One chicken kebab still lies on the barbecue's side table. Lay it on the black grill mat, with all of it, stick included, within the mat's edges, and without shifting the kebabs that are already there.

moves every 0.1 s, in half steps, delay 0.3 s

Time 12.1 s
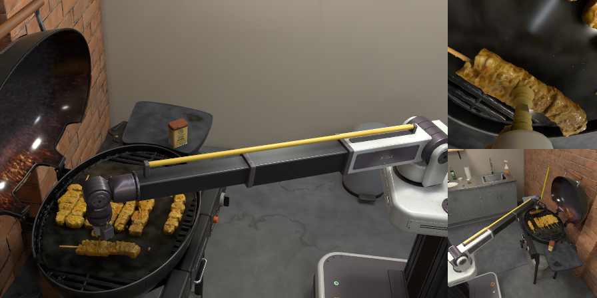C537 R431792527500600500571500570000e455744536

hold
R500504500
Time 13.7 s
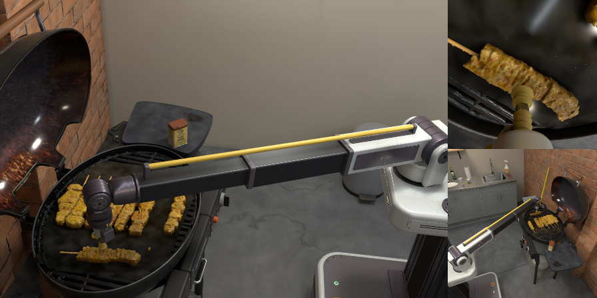C537 R431790527500600500571500570040e455745535

R559436523
R548456519
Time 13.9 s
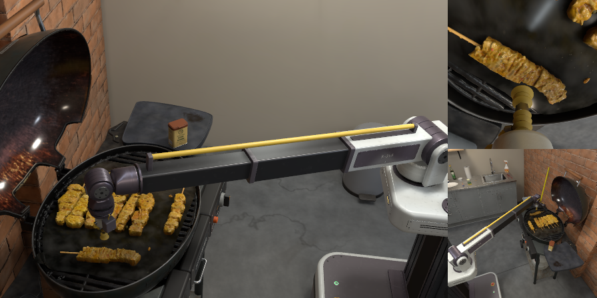C537 R435779528500600500571500570040e459733537

R529478511
hold
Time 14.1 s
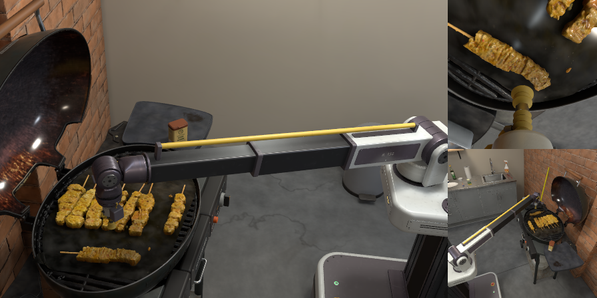C537 R440773530500600500571500570040e462730538

hold
hold
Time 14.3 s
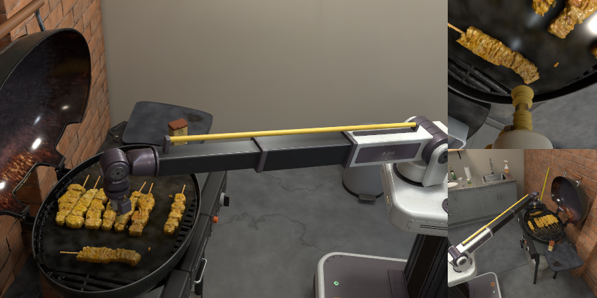C537 R444770531500600500571500570040e467726540

hold
hold
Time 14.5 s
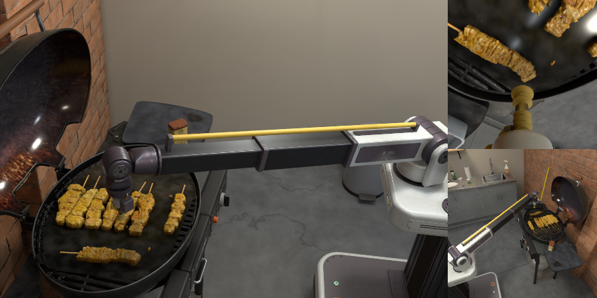C537 R445769531500600500571500570040e468724540

hold
hold
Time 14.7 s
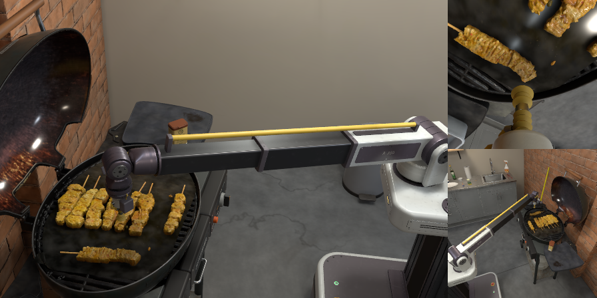C537 R445769531500600500571500570040e468724540

hold
hold
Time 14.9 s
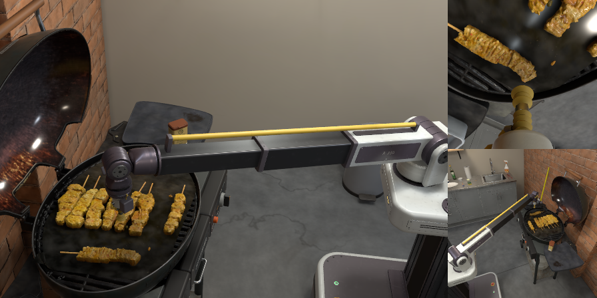C537 R445769531500600500571500570040e468725540

hold
hold
